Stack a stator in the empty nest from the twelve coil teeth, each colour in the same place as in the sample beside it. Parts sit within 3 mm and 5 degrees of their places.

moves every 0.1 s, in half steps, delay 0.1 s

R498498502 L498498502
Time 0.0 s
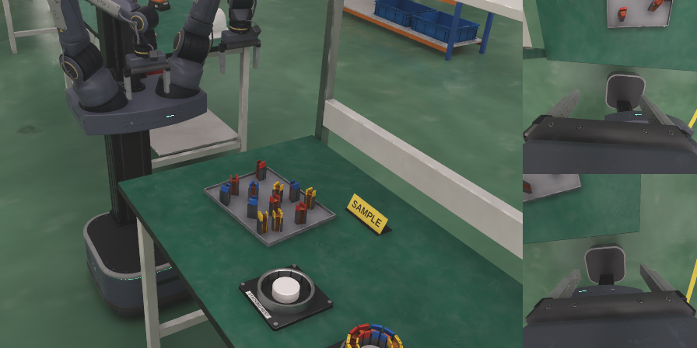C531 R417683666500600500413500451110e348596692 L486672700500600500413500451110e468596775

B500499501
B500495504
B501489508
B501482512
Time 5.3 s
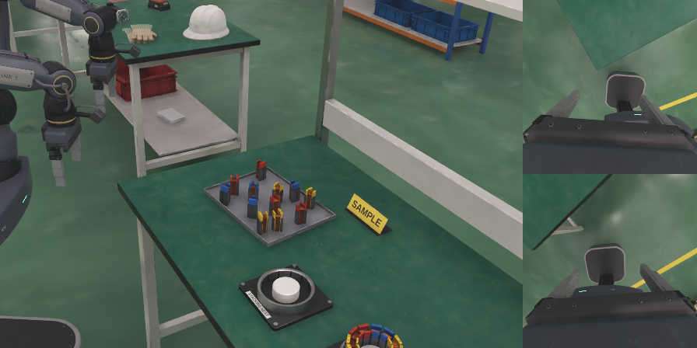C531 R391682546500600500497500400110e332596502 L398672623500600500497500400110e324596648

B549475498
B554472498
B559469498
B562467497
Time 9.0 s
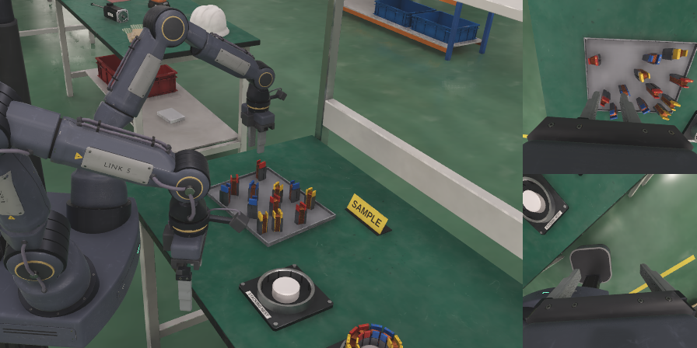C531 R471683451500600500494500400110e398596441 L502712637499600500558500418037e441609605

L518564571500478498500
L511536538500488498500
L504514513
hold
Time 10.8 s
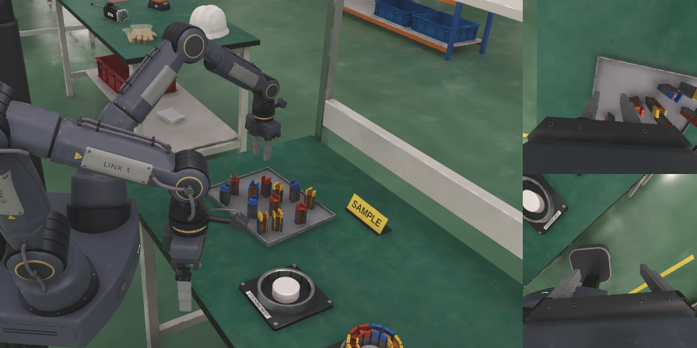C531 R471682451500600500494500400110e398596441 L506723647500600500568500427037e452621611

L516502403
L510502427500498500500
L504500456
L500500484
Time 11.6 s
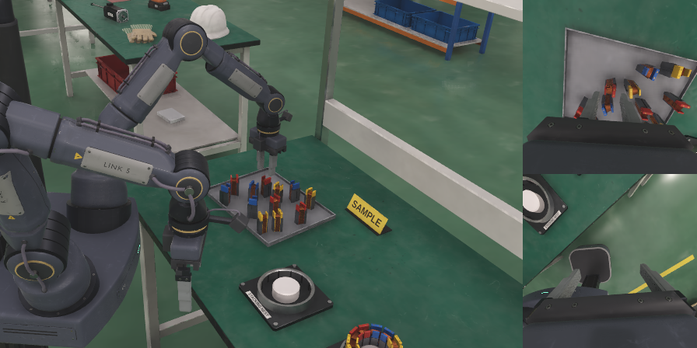C531 R471682451500600500494500400110e398596441 L509724627500600500569500428037e453616603

L500520500
L500530500
L498534500
L498528500
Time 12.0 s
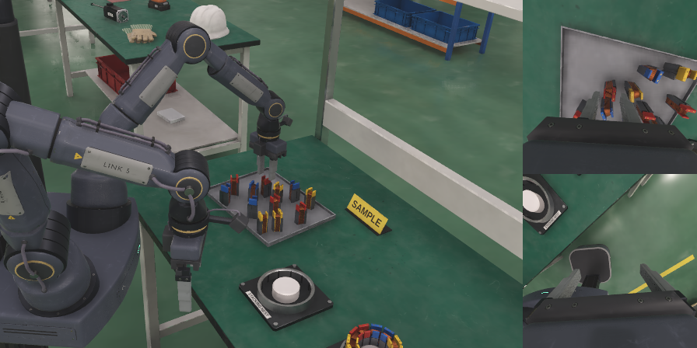C531 R471682451500600500494500400110e398596441 L510729627500600500569500428037e455618603

L498520500
L498508500
L498502500
hold
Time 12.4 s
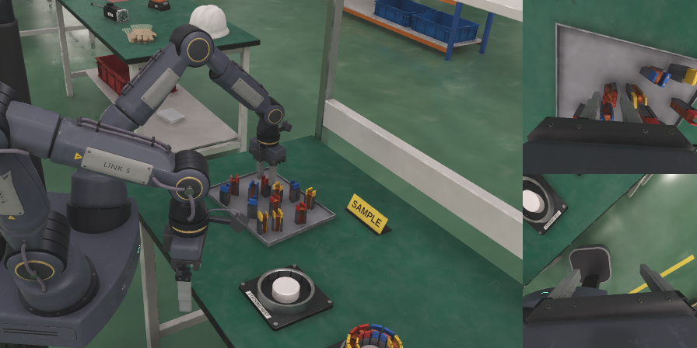C531 R471682451500600500494500400110e398596441 L509733627500600500569500428037e457620604

hold
L498498500500500500463
hold
hold
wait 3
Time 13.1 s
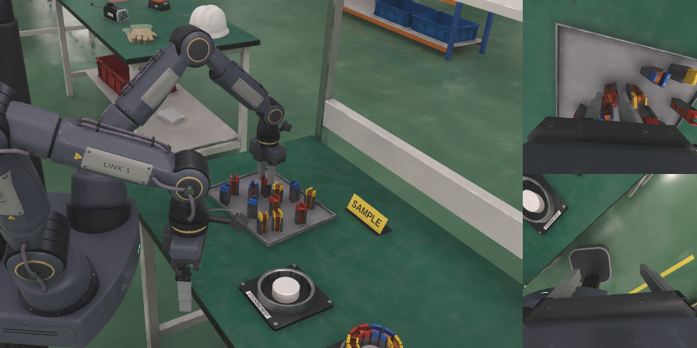C531 R471682451500600500494500400110e398596441 L509733627500600500569500428023e457620604

hold
hold
L498492500
L498482500
L498454498
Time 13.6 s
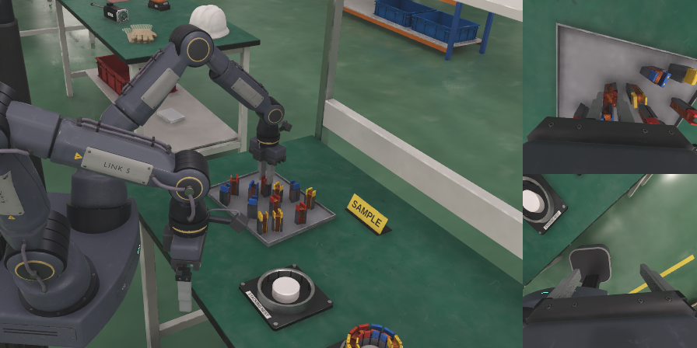C531 R471682451500600500494500400110e398596441 L509732627500600500569500428023e457620604

L498418498
L500400486500502500500
L503410464500504500500
L508440430500508500500
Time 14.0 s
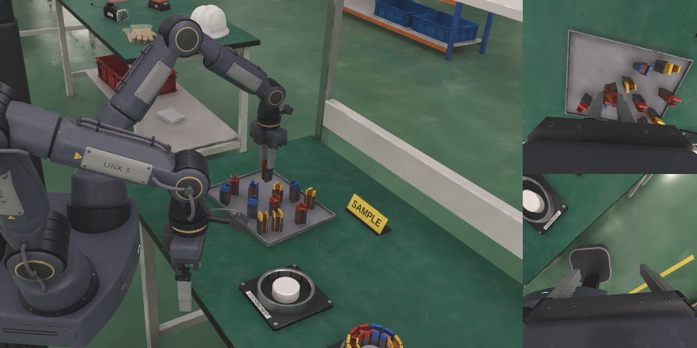C531 R471682451500600500494500400110e398596441 L509716625500600500568500427023e450614602

L513470397500512500500
L516490371500516500500
L518496359500516500500
L516498357500516500500
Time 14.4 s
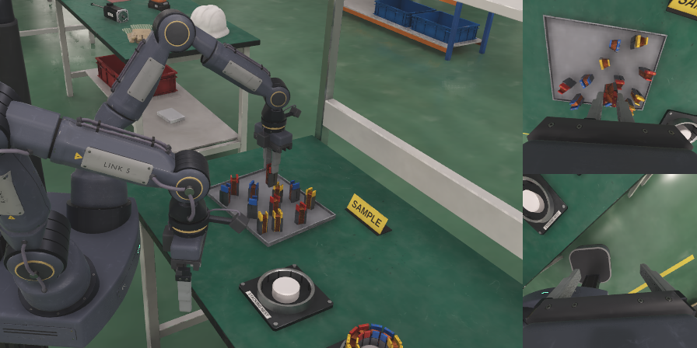C531 R471682451500600500494500400110e398596441 L512711603500600500562500421023e447608594

L516498361500516500500
L516498359498516500500
L516498359498516500500
L516496359500516500500
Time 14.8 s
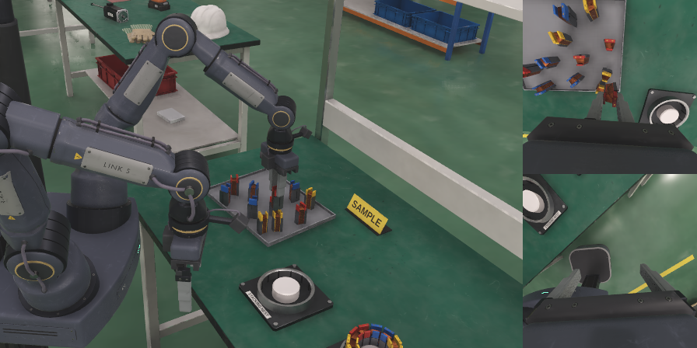C531 R471682451500600500494500400110e398596441 L515711573500600500552500415023e451608583

L518496359500516500500
L518498359498516500500
L516498359498518500500
L515498363500516500500
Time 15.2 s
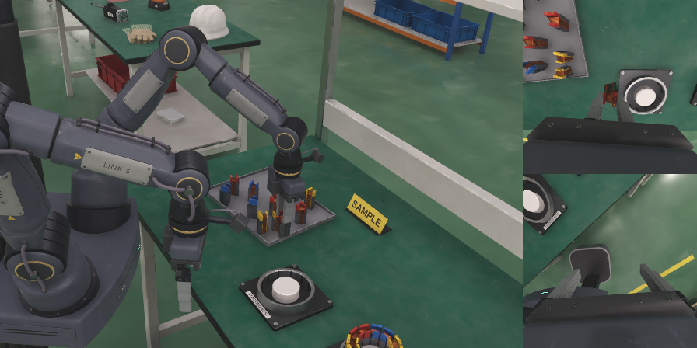C531 R471683451500600500494500400110e398596441 L519711543499600500542500409023e456610570

L516498361500516500500
L517504367498516498500
L515510379498514498500
L511514407498510500500
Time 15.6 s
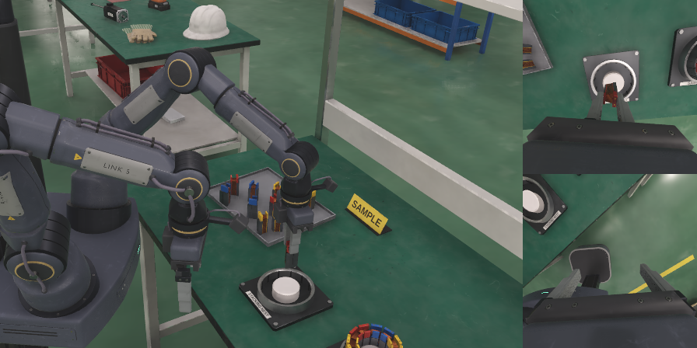C531 R471683450500600500494500400110e398596441 L522711515500600500531500405023e461617554

R498498502 L506512440500508500500
L503506476
L499502494
hold
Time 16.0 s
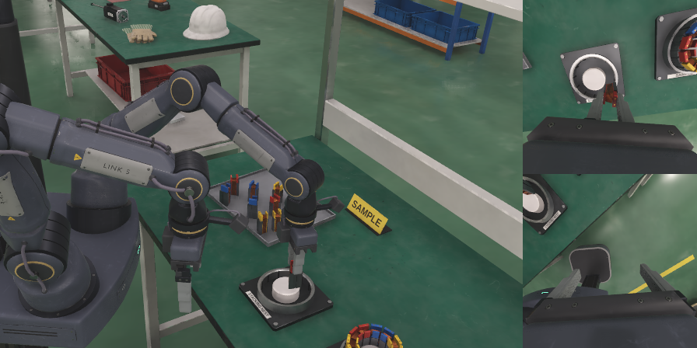C531 R471683450500600500494500400110e398596441 L523714503500600500526500404023e464624544

hold
R498498502
hold
hold
L499496506
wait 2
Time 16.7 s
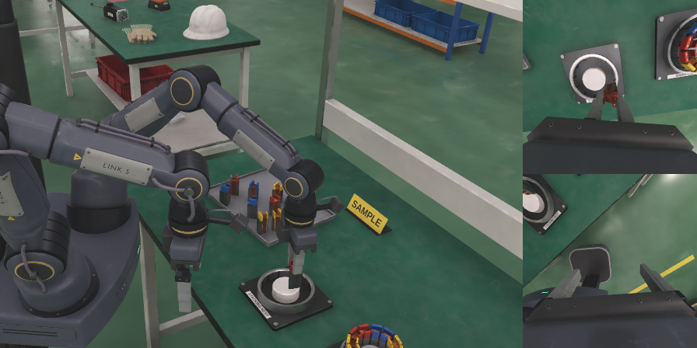C531 R471682450500600500494500400110e398596441 L523714504500600500526500404023e464624545

hold
L498508502
L498522502498500500500
L500532502
L500532502
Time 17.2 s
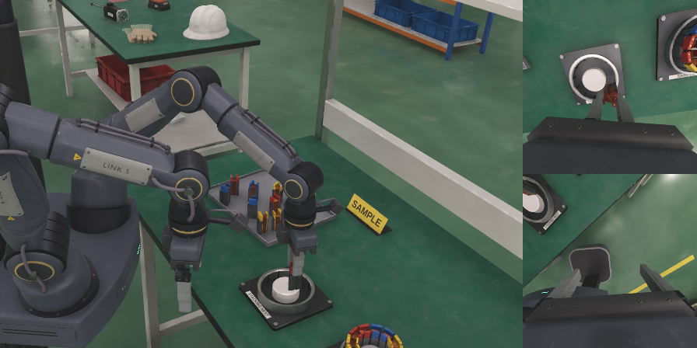C531 R471682450500600500494500400110e398596441 L523716504500600500526500404023e465625545

L498530502
L498526502
L498522502
L498520502
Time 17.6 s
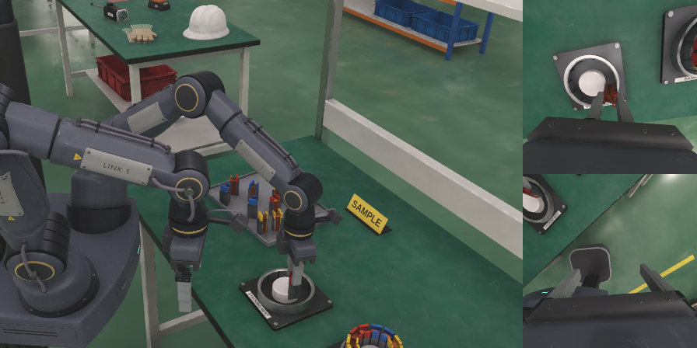C531 R471682450500600500494500400110e398596441 L523723504500600499526500404023e466628544

L498520502
L498520502
L500518502
L500516502
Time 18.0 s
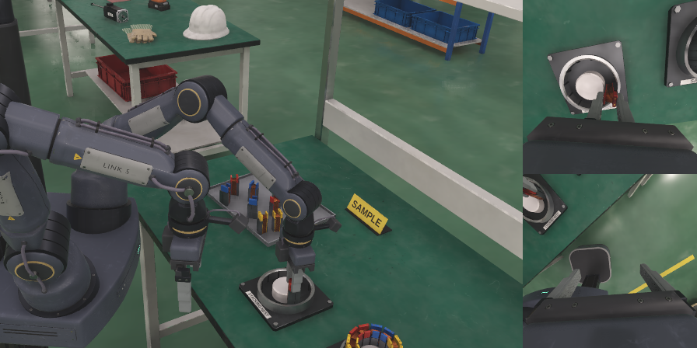C531 R471682450500600500494500400110e398596441 L523728504500600499526500404023e468630543

L498512502
L498508500
L498504500
hold
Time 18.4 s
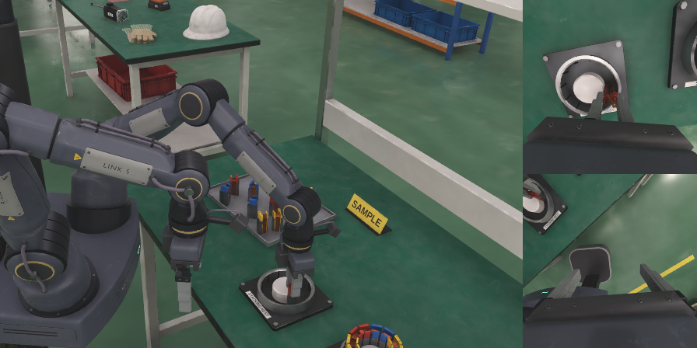C531 R471682450500600500494500400110e398596441 L523731504500600500526500404023e468631542

hold
L498498502
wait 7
L498498502500500500514
hold
hold
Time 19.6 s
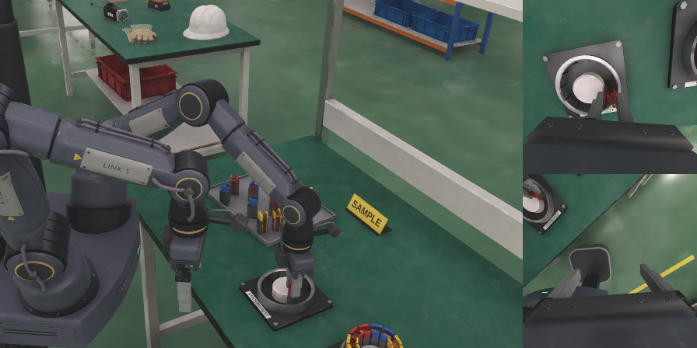C531 R471682450500600500494500400110e398596441 L523731504500600500526500404023e468631542

hold
L500496502
L500486502
L498470502
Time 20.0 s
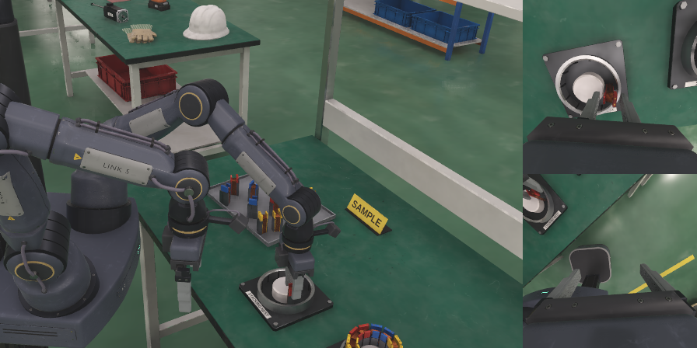C531 R471682450500600500494500400110e398596441 L523731504500600500526500404037e468631542

L498450502
L497442510
L499458532500498500500
L501482563500494500500
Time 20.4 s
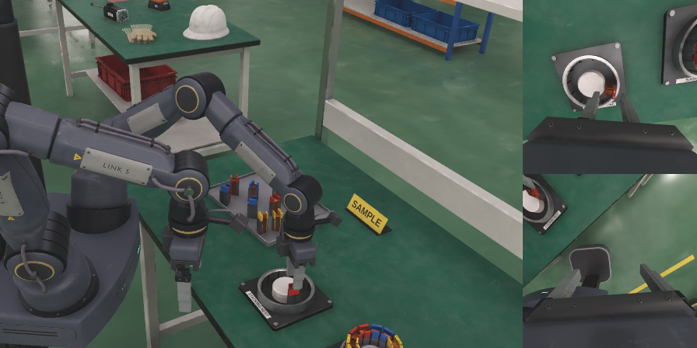C531 R471682450500600500494500400110e398596441 L523722504500600500526500404037e466627544

L503496595500492500500
L503498620500492500500
L503498632500492500500
L503500634500492500500
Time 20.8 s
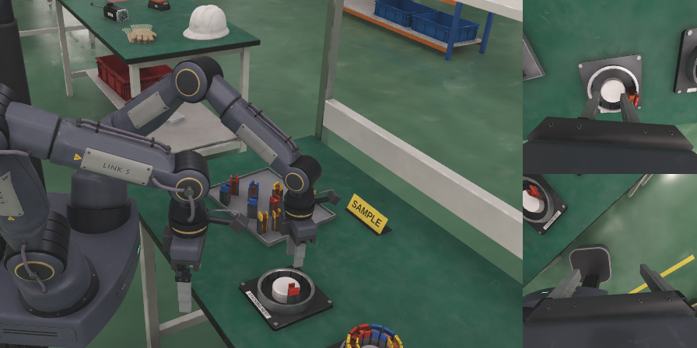C531 R471682450500600500494500400110e398596441 L525720522500600500531500405037e465621555

L503500636500490500500
L502498630500490500500
L503498634500490500500
L503498632502492500500
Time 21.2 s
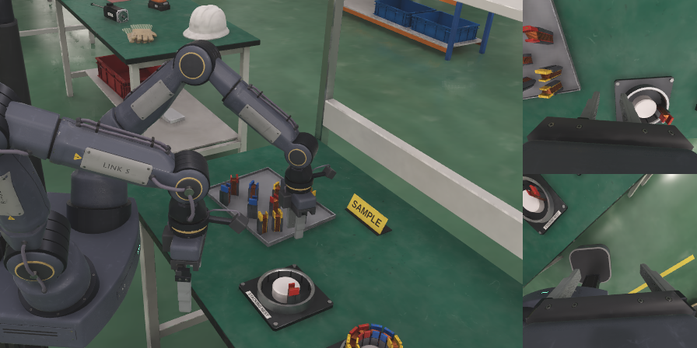C531 R471682450500600500494500400110e398596441 L526720550500600499537499407037e464618570

L504500630502492500500
L504498630500490500500
L503498634500490500500
L503498634500490500500
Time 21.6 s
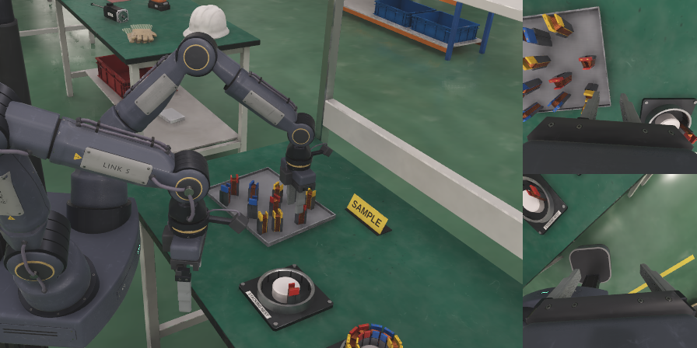C531 R471682451500600500494500400110e398596441 L528720577500600499543500410037e463618582

L504500630500492500500
L502504626502492500500
L503512618502492500500
L501518603500492500500
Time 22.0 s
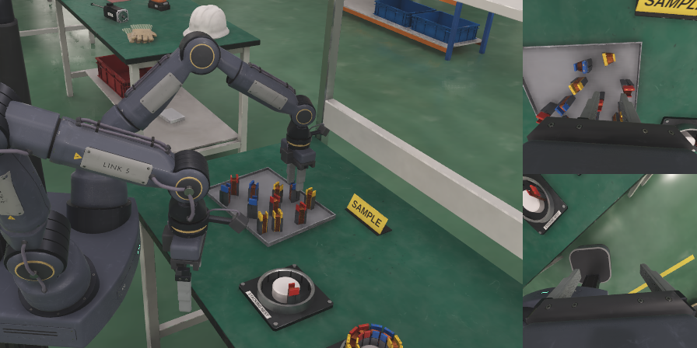C531 R471682451500600500494500400110e398596441 L529721605500600499549500413037e463622594

L502516571500494498500
L499510536
L498504514
hold
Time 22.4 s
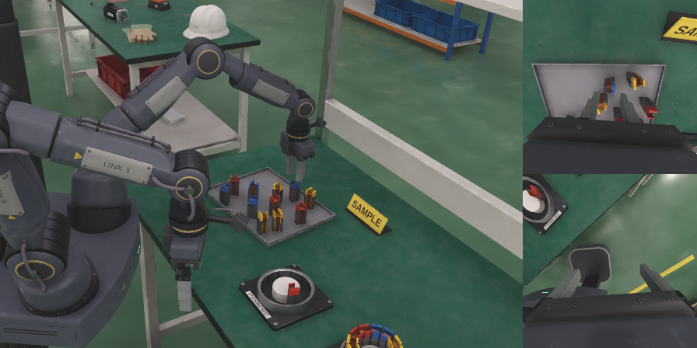C531 R471682451500600500494500400110e398596441 L530724621500600499553500415037e464627601

hold
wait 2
L500498498
L501498494
L499498494
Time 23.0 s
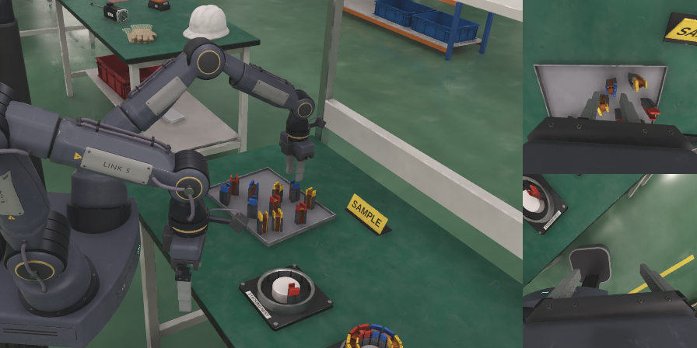C531 R471682451500600500494500400110e398596441 L530724621500600500553500415037e464627601

hold
hold
hold
L498508502
L498518502500498500500
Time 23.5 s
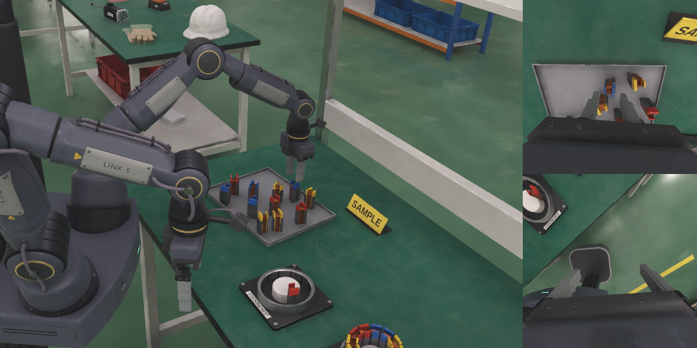C531 R471682451500600500494500400110e398596441 L530724620500600500553500415037e464627601

L498530500
L498534500
L498530500
L498520500
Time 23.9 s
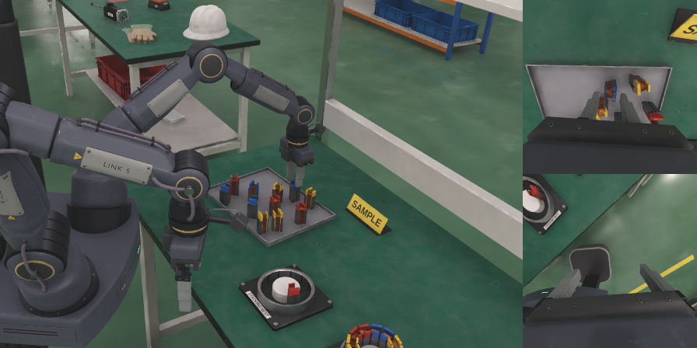C531 R471682451500600500494500400110e398596441 L530730621500600500553500415037e466630601

L498508500
hold
hold
L498498500500500500463
hold
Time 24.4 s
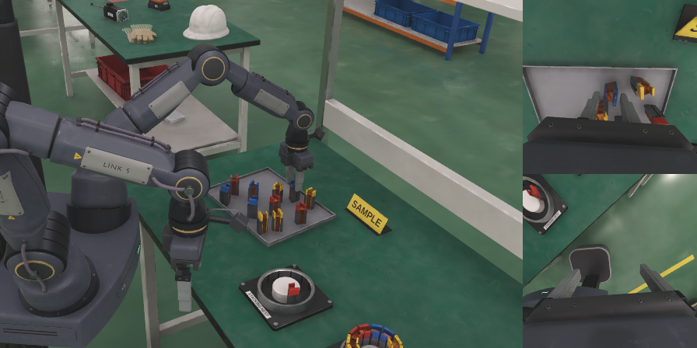C531 R471682451500600500494500400110e398596441 L530733621500600500553500415037e467631601

hold
hold
hold
hold
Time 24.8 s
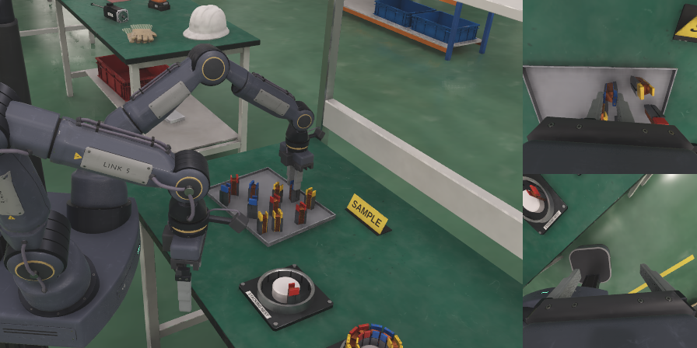C531 R471682451500600500494500400110e398596441 L530733621500600500553500415023e467631601

L498496500
L498486500
L498470500
L498434498
L499406496
L498404486500502500500
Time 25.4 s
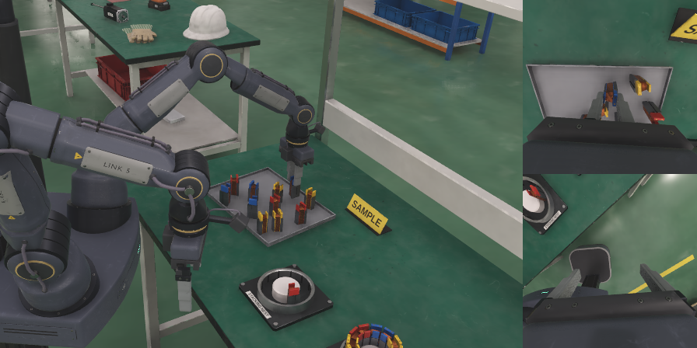C531 R471682451500600500494500400110e398596441 L530727621500600500553500415023e465628601

L495420467500506500500
L492456430500514500500
L489480395500520500500
L486494373500526500500
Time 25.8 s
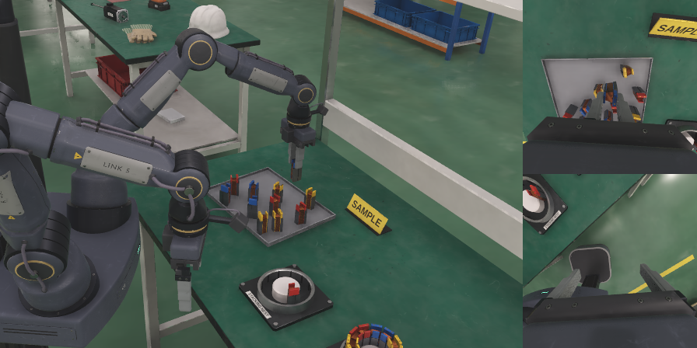C531 R471682451500600500494500400110e398596441 L529711613500600500549500413023e460620597

L485496365500528500500
L485498363500528500500
L486498361500528500500
L485498363500526500500
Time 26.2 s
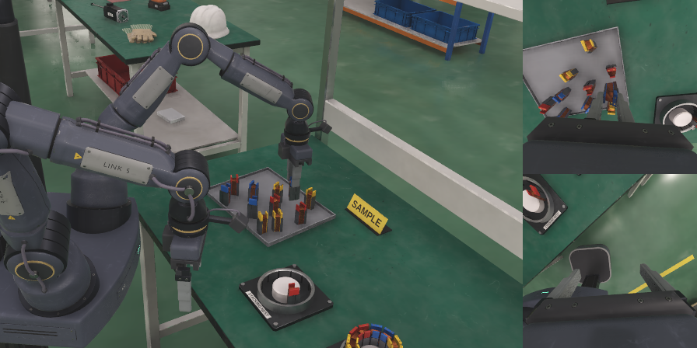C531 R471682451500600500494500400110e398596441 L526711586500600500531500405023e457614587

L484498360498528500500
L484498358498528500500
L485496363500526500500
L484496360500528500500
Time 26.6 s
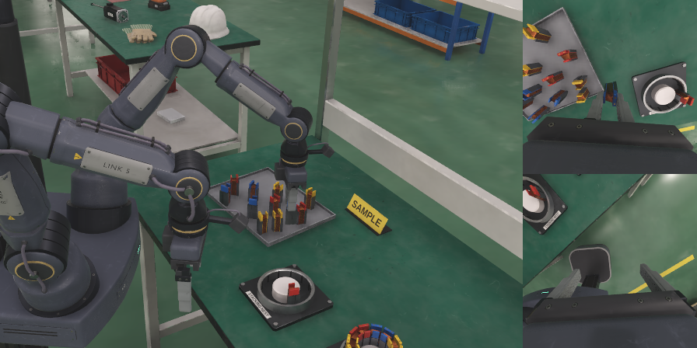C531 R471682451500600500494500400110e398596441 L523711557500600500512500401023e458612577

L484498360498528500500
L486498361498528500500
L485500363500528500500
L486508375500524500500
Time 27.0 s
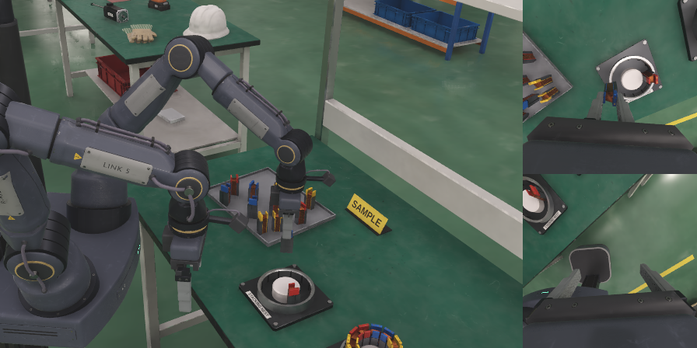C531 R471682451500600500494500400110e398596441 L519711528500600500492500400023e460614563

L486514387498522500500
L491514424498516500500
L495508461
L498504488500502500500
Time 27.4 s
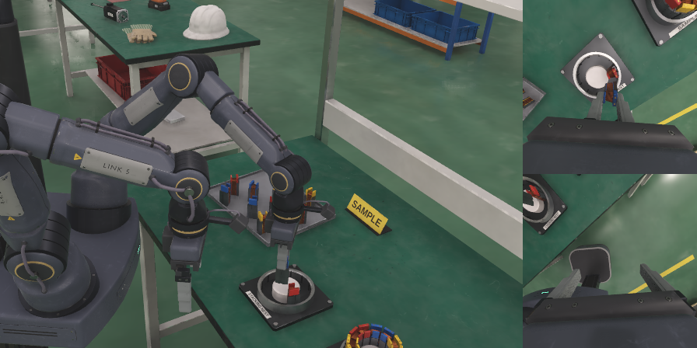C531 R471682450500600500494500400110e398596441 L516713505500600500476500403023e462620550

hold
hold
hold
hold
hold
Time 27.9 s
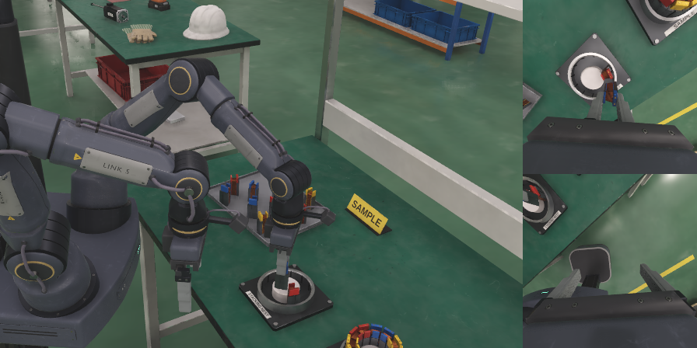C531 R471682450500600500494500400110e398596441 L516714503499600500475500403023e463621548

L499496506
hold
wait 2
L498508502500502498500
L498520500
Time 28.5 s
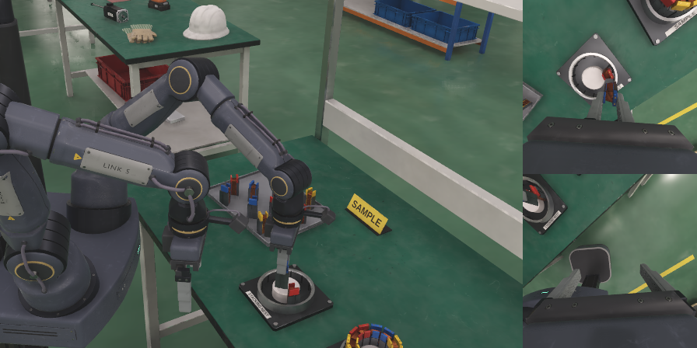C531 R471682450500600500494500400110e398596441 L516714503499600500475500403023e463621549

L498530502
L499532504
L501530504
L501526506
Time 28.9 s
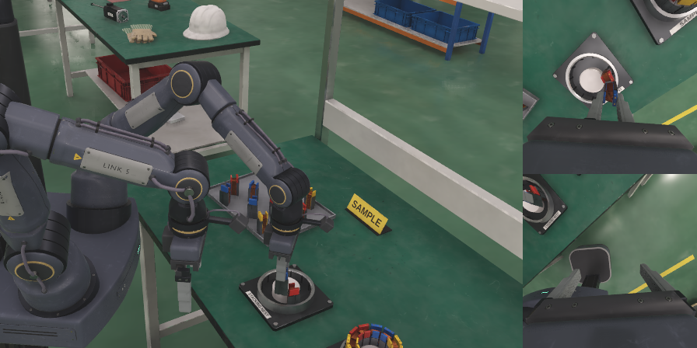C531 R471682450500600500494500400110e398596441 L517720503500600500474500403023e464623548

L499520504
L497520504
L498520502
L500520502
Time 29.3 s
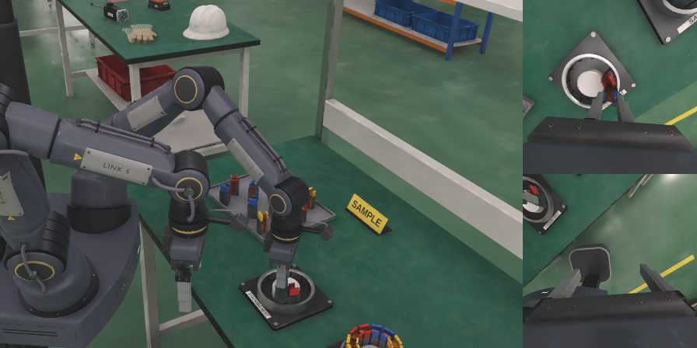C531 R471682450500600500494500400110e398596441 L517725504500600500474500403023e466625547

L498518502
L498516502
L498514502
L500510500
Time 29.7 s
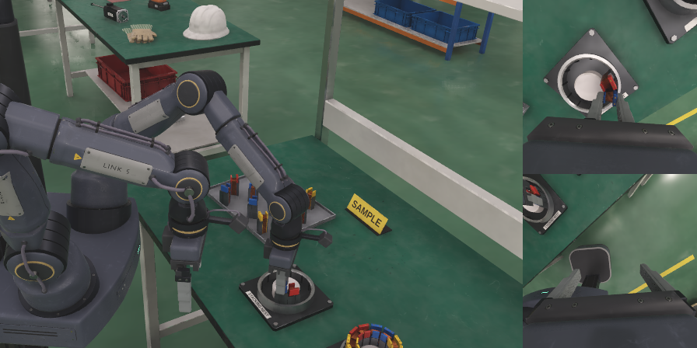C531 R471682450500600500494500400110e398596441 L517730504500600500474500403023e467627546

hold
L498500502
hold
hold
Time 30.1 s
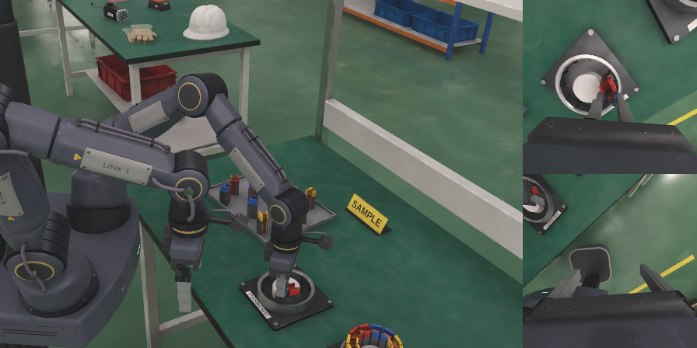C531 R471682450500600500494500400110e398596441 L517731504500600500474500403023e468628546

L498500502500500500514
hold
hold
L498500502
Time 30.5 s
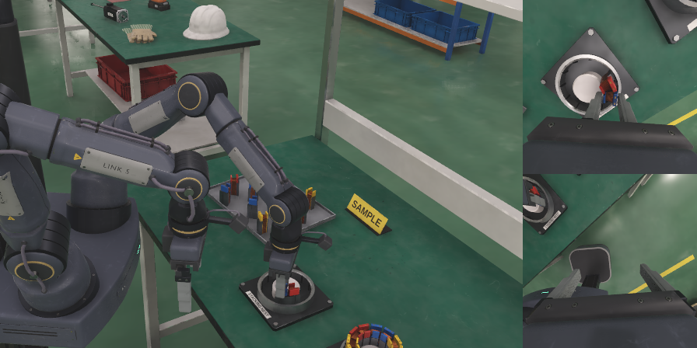C531 R471682450500600500494500400110e398596441 L517732504500600500474500403035e468628546

hold
hold
L498490502
L498478502
L498460502
